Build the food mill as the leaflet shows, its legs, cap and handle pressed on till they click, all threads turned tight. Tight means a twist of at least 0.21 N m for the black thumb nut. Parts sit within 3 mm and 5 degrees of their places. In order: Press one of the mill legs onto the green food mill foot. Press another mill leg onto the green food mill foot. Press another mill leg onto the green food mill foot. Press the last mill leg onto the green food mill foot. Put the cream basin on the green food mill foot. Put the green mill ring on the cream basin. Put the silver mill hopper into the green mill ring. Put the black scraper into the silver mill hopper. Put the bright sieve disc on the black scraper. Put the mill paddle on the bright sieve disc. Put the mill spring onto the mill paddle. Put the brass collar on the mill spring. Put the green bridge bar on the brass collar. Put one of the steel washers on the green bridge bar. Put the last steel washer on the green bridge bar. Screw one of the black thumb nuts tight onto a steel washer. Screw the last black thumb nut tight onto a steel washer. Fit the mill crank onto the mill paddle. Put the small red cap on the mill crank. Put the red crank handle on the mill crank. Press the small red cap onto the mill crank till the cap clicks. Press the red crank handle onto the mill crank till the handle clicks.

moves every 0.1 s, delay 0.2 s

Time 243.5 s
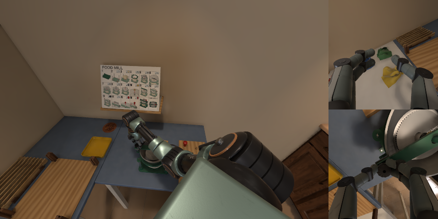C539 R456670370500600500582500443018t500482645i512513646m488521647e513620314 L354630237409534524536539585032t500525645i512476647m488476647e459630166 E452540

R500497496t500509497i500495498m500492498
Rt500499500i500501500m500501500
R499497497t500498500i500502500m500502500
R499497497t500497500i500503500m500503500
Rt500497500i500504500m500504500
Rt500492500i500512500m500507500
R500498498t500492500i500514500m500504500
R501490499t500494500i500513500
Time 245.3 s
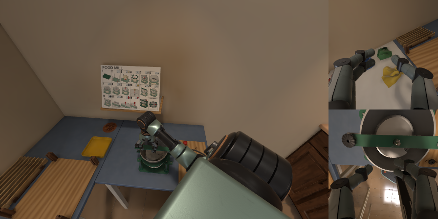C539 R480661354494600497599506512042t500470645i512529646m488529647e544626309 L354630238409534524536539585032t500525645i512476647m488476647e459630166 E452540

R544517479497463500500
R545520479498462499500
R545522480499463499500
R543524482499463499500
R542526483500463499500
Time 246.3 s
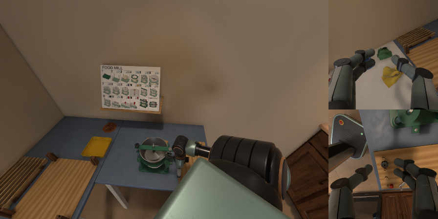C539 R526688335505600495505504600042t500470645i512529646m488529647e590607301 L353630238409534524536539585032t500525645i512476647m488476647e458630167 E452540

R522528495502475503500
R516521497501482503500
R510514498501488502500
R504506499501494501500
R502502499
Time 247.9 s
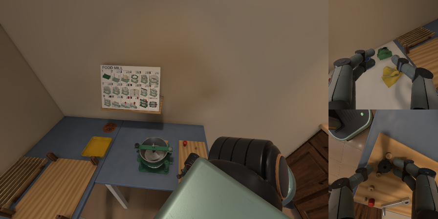C539 R537713332500600500461500592032t500475646i512525646m488524647e588612288 L353630238409534524536539585032t500525645i512476647m488476647e458630167 E452540

Rt500503499i500499500m500497499
Rt500508496i500496498m500494497
Rt500513494i500492497m500490496
Rt500509497i500494498m500492497
R500500499
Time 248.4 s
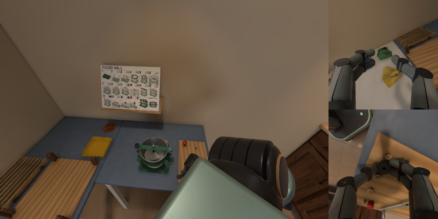C539 R537714332500600500461500592021t500481645i512520646m488519647e588613288 L353630238409534524536539585032t500525645i512476647m488476647e458630167 E452540

Rt500507498
R500499499500499500500t500508497i500494498m500491497
R500492499500498500500t500510496i500493497m500490496
R500483499500497500500m500491497
R499482500500492501500t500508497i500495498m500492497
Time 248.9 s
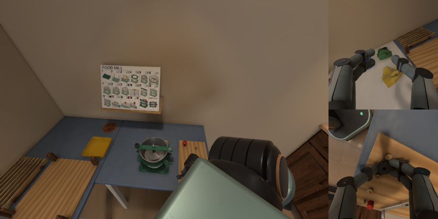C539 R537713332500600500460500592021t500481645i512519646m488519647e589612289 L353630238409534524536539585032t500525645i512476647m488476647e458630167 E452540

R498486500500484501500i500496499
R497486501500476501500
R496482501500469501500
R494478503499464501500
R492475506499461500500t500509497i500494498m500491497
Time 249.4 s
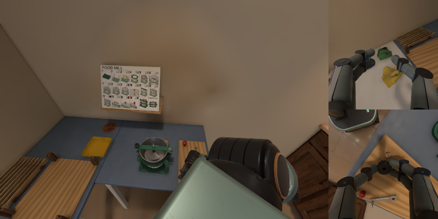C539 R536704332499600500430499572021t500481645i512519646m488519646e594606294 L353630238409534524536539585032t500525645i512476647m488476647e458630167 E452540

R490472510499458500500t500510496i500493498m500490497
R488470512499457500500t500512496i500492498m500489497
R485468515500458500500
R484467517500459500500t500511496
R484468518500459500500m500489496
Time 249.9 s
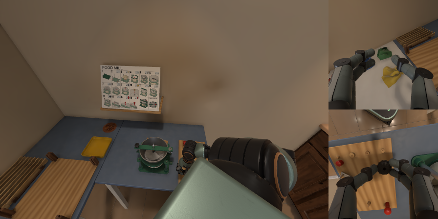C539 R530689338500600498400500503021t500481645i512519646m488519647e595598307 L353630238409534524536539585032t500525645i512476647m488476647e458630167 E452540

R484469519500459500500
R483468521500458500500
R483469522501458500500
R483471521501458500500
R484473520501458500500
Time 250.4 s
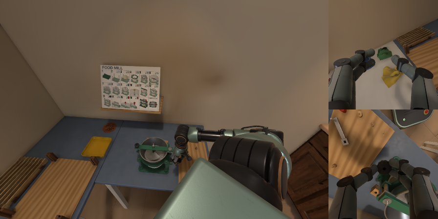C539 R521672349501600499427500431021t500481645i512519646m488519647e591592321 L353630238409534524536539585032t500525645i512476647m488476647e458630167 E452540

R485476519501458500500
R486479518501458500500
R488483516500458501500
R490487513500459501500
R493492510500460501500
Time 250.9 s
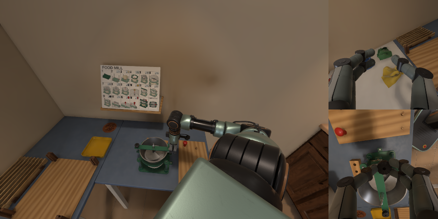C539 R513660360501600500498500400021t500481645i512519646m488519647e584595326 L353630238409534524536539585032t500525645i512476647m488476647e458630167 E452540

R495496507500461501500
R497499503500466500500
R498501502501473500500
R499501501501480500500
R499500500500486500500t500508497i500495498m500492497
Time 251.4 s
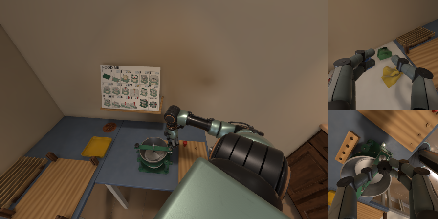C539 R510658364500600500560500420021t500481645i512519646m488519647e580599326 L353630238409534524536539585032t500525645i512476647m488476647e458630166 E452540

R500499499500493500500t500507498
R500499499
Rm500492498
hold
hold
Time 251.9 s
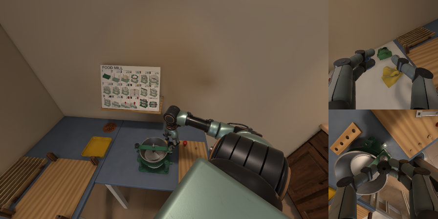C539 R509658365500600500570500429021t500480645i512519646m488519646e579600326 L353630238409534524536539585032t500525645i512476647m488476647e458630167 E452540

hold
hold
hold
R500500499
hold
hold
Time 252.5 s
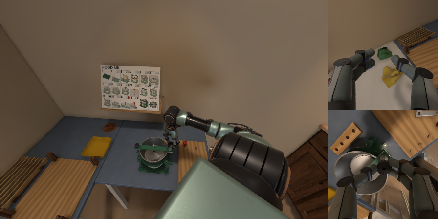C539 R509659365500600500570500428021t500480645i512519646m488519647e579600326 L353630238409534524536539585032t500525645i512476647m488476647e458630167 E452540

R500506498
R500513498
R500514498
R499512498
R500510498500500500500
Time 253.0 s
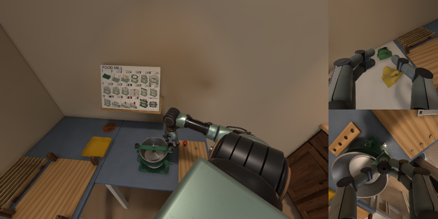C539 R509663364500600500570500428021t500480645i512519646m488519647e577604323 L353630238409534524536539585032t500525645i512476647m488476647e458630167 E452540

R501507499
R501503499
hold
hold
R500500499
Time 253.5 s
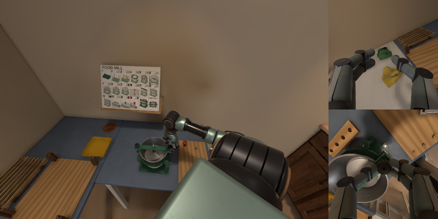C539 R509667364500600500570500428021t500480645i512519646m488519647e576607321 L353630238409534524536539585032t500525645i512476647m488476647e458630167 E452540

R500502499
R500503499
R500503499
Rt500508497i500496499
hold
Rt500510496i500495499m500492497
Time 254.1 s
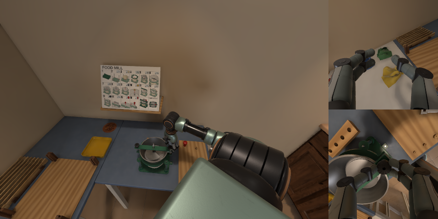C539 R509669364500600500570500428021t500481645i512519646m488519647e575608320 L353630238409534524536539585032t500525645i512476647m488476647e458630167 E452540

Rt500508497i500496499
R500500498500504500500t500510496i500494498m500491497
R501499499500523500500t500516493i500488496m500485495
R501499499500543500500t500523489i500483494m500480492
R501500499500554500500t500524489m500479492
R501499499500555500500t500521491i500485495m500482493
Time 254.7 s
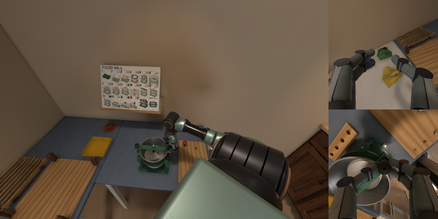C539 R509669365500600500551500414020t500481645i512519646m488519646e575608320 L353630238409534524536539585032t500525645i512476647m488476647e458630167 E452540

R501499499500556500500t500523489i500483494m500480492
R501499498501556500500t500524489
R502499498501556500500i500483493
R501499498500555500500t500527486i500481492m500477490
R501499498500555500500t500528485i500479491m500476489
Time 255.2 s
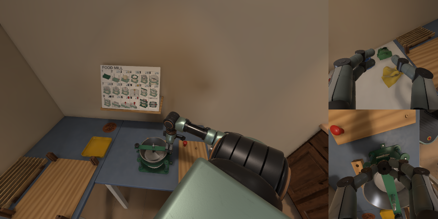C539 R509669365500600500452500412020t500482645i512518646m488518646e576607320 L353630238409534524536539585032t500525645i512476647m488476647e458630167 E452540

R501499498500555500500
R501499498500556500500t500525488i500482493m500478491
R501499498500555500500t500528485i500479491m500476489
R501499498501556500500m500475489
R500499498500557499500t500526487i500481492m500478490
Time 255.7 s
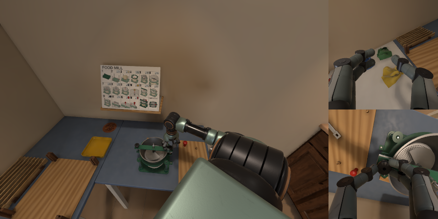C539 R510669364500600500400500497019t500482644i512518646m488518646e576607320 L353630238409534524536539585032t500525645i512476647m488476647e458630167 E452540

R500499498500555500500t500528485i500479491m500475489
R500499498500557500500t500525488i500482493m500478491
R500499498500558500500t500523489i500483494m500480492
R500499498500559500500t500522490i500484494m500481493
R500499498500558500500t500524488i500482493m500479491
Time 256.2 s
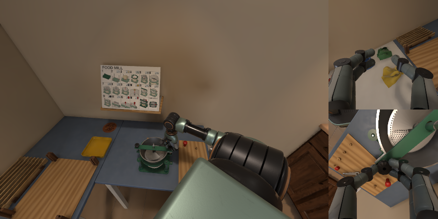C539 R510669364500600500449500586019t500482644i512518646m488518646e576608320 L353630238409534524536539585032t500525645i512476647m488476647e459630167 E452540

R499499498500558500500t500527486i500479491m500476490
R499499499500558500500t500528485i500478491m500475489
R500499499500558500500
R500499499500559500500t500525487i500481492m500478490
R500499499500559500500t500528485i500479491m500476489
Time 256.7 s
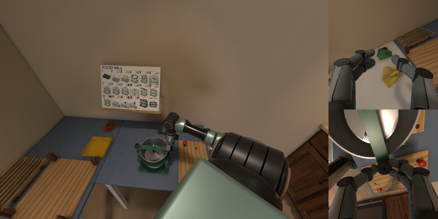C539 R509669364500600500553500585019t500482644i512518646m488518646e575608320 L353630238409534524536539585032t500525645i512476647m488476647e458630166 E452540

R500499499500558500500
R500499499500558500500i500478491m500475489
R500499499500551500500
R501499499500535500500t500526487i500481492m500477490
R501499499500516500500t500516493i500488496m500486495
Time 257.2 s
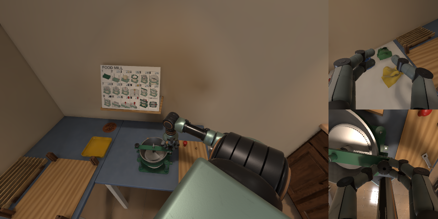C539 R509669364500600499600500492019t500482644i512518646m488518646e575609320 L353630237409534524536539585032t500525645i512476647m488476647e459630166 E452540

R500499498500500500500t500503499i500498499m500497499
R500499498500484500500t500499500i500501500m500501500
R500499498500464501500t500498500i500502500m500503500
R501500498500449501500t500497500i500503500m500503500
R501500498500444500500t500495500i500505500m500506500
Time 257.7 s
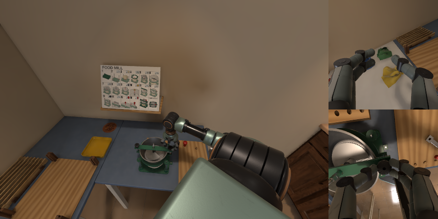C539 R509669364500600499599500488023t500480645i512520646m488519646e575609320 L353630238409534524536539585032t500525645i512476647m488476647e458630166 E452540

R501499498501444500500t500494500i500506500m500506500
R501499498500443500500i500504500
R501499498500443500500
R501499499500444500500
R502499499500444500500
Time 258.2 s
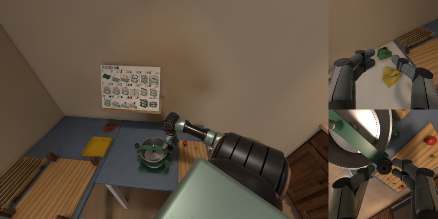C539 R509669364501600499560500580036t500473645i512526646m488526646e575609319 L353630238409534524536539585032t500525645i512476647m488476647e459630167 E452540

R501499499500444500500
R501499499500443500500
R501499499500443500500
R501499500500443500500
R501499500500444500500
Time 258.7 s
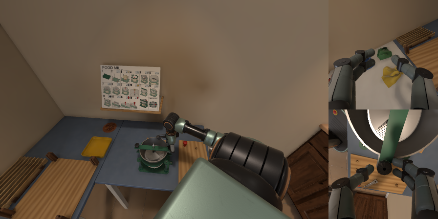C539 R510669364501600500460500591037t500473645i512526646m488527646e575608319 L353630238409534524536539585032t500525645i512476647m488476647e458630167 E452540

R501499500500444500500
R500499499500444500500
R500499499499444500500
R500499499499443500500
R500499500500444500500
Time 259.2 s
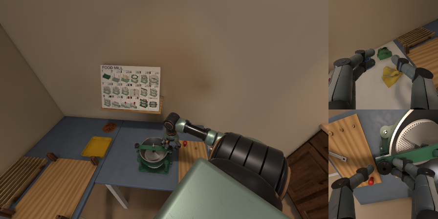C539 R510669364500600501400500509037t500473645i512526646m488527646e576608320 L353630238409534524536539585032t500525645i512476647m488476647e458630167 E452540

R500499500500444500500
R500499499500444500500
R499499499500444501500
R499499499500444501500
R500499499500443500500
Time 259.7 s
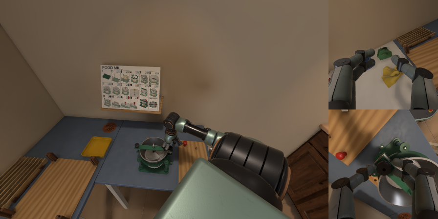C539 R510669364500600500443500418037t500473645i512526646m488527646e576608320 L353630238409534524536539585032t500525645i512476647m488476647e458630167 E452540

R500499499500445500500
R500499499500443500500t500504500i500496500m500495500
R500499498501443500500t500507501i500494501m500493501
R500499498501449500500t500508498i500494499m500493498
R501499498500467500500t500504500i500496500m500495500
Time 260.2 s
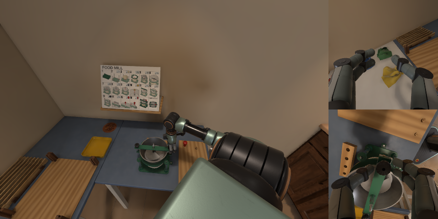C539 R509669364500600499544500410034t500474645i512525646m488525646e575608320 L353630238409534524536539585032t500525645i512476647m488476647e458630167 E452540

R501499499500487500500t500499500i500495500m500495500
Rm500497501
Rt500502500i500499500m500499500
R500498499500505500500t500514496i500492497m500492497
R500499499500524500500t500523491i500486494m500486494
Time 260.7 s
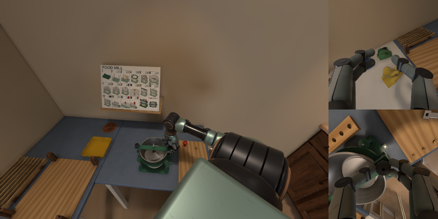C539 R509669364500600500576500435025t500477645i512518647m488518647e575608320 L353630238409534524536539585032t500525645i512476647m488476647e459630167 E452540

R500499499500544500500t500524489i500484493m500483492
R501499499500554500500t500524489i500482493m500481492
R501499498500556500500t500526487i500480492m500479491
R501498498501557500500t500528486i500478491m500477490
R501498498501557500500t500531484i500477490m500475489
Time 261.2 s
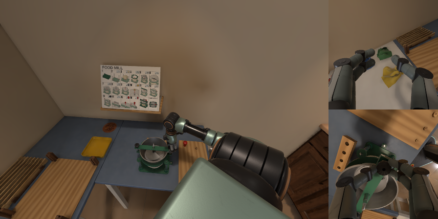C539 R509669364500600500521500402020t500481645i512517646m488517646e575608320 L353630237409534524536539585032t500525645i512476647m488476647e459630166 E452540

R500498498500557500500
R500498498500558500500
R500498498500557500500
R500499498500557500500
R500499498500557500500
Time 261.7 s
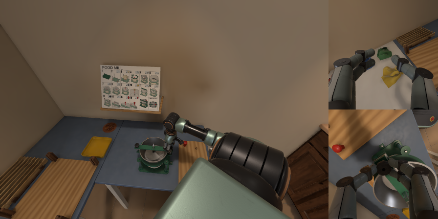C539 R509669364500600500424500435019t500481645i512517646m488517646e575608319 L353630237409534524536539585032t500525645i512476647m488476647e458630166 E452540

R500498499501557500500
R500498499501557500500
R500499499500556500500
R500499499500557500500
R500498499500557500500
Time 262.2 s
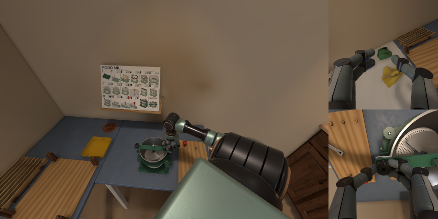C539 R509670364500600500406500534019t500481645i512517646m488517646e575609319 L353630238409534524536539585032t500525645i512476647m488476647e458630167 E452540

R500498499500556500500
R500499499500557500500
R500499499501557500500
R500498499501556500500
R500499499500557500500
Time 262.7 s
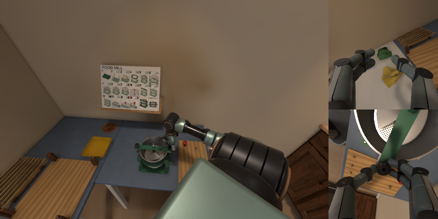C539 R509670364500600500484500599019t500481645i512517645m488517646e575609319 L353630238409534524536539585032t500525645i512476647m488476647e458630167 E452540

R500499499500556500500
R501498499500557500500
R501499499500556500500
R501499499500556500500
R501498499500556500500
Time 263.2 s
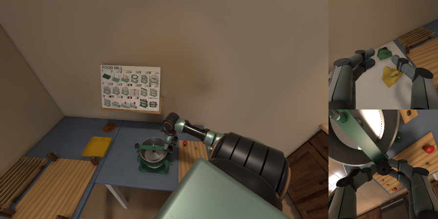C539 R509670364500600500579500562019t500481645i512517645m488517646e575609319 L353630238409534524536539585032t500525645i512476647m488476647e458630167 E452540

R501499499500557500500
R501499499500545500500
R501499498500528500500t500527486i500480492m500478491
R501499498500510500500t500513495i500491497m500490497
R501498498500495500500t500499500i500501500m500501500
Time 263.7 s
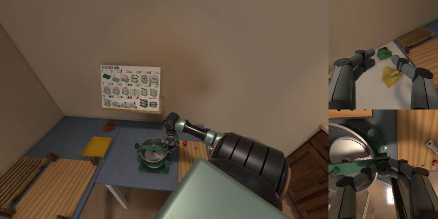C539 R509670364500600499597500474019t500481645i512517645m488517646e575608320 L353630238409534524536539585032t500525645i512476647m488476647e459630166 E452540

R501498498500475500500t500498500i500502500m500502500
R501499498500456500500t500498500i500503500m500503500
R500499499500446500500t500497500i500503500m500504500
R500499499500444500500t500495500i500506500m500506500
R500499499500444500500t500495500i500506500m500506500
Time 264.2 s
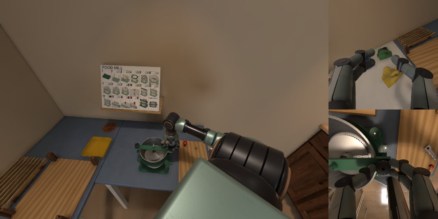C539 R509670364500600499599500515026t500477645i512520646m488519646e575609319 L353630238409534524536539585032t500525645i512476647m488476647e459630166 E452540

R501499498500443500500t500497500
R501499498500443501500
R501499499500443501500
R500498499500444500500
R500498499500443500500
